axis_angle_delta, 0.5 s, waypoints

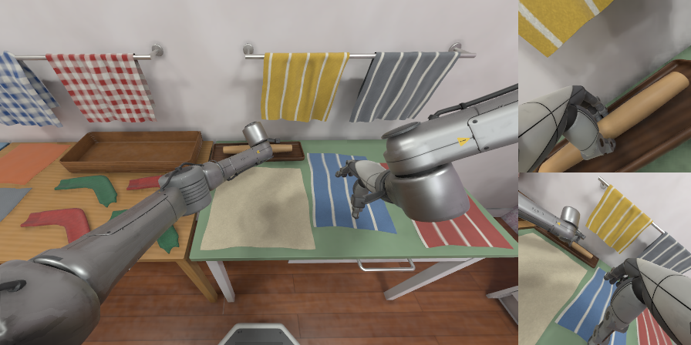R 461 -238 1012, 17 0 -99, 99 0 17, 104, tips 9 -10 133, 25 112 135, 7 113 135, -11 113 131. L 874 4 832, 18 1 -98, -98 -4 -18, 36, tips 14 -24 134, 25 -76 135, 7 -76 135, -11 -76 131. Base. Head 0 46. Camera 137 -2 1427, 69 0 -72, 0 -100 0

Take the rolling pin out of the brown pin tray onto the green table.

right position: 0.0 0.0 0.0; rotation: -1.00 0.02 -0.01 0.1; thumb: 0.0 0.0 0.0; index: 0.0 0.0 0.0; ring: 0.0 0.0 0.0
left position: -1.8 0.0 3.8; rotation: -0.96 0.28 0.06 0.4; gripper: 2.1; thumb: 0.2 -2.7 -0.8; index: -0.2 1.5 -0.4; middle: -0.1 0.8 -0.3; ring: 0.0 0.4 -0.1
base: 0.0 0.0 0.0
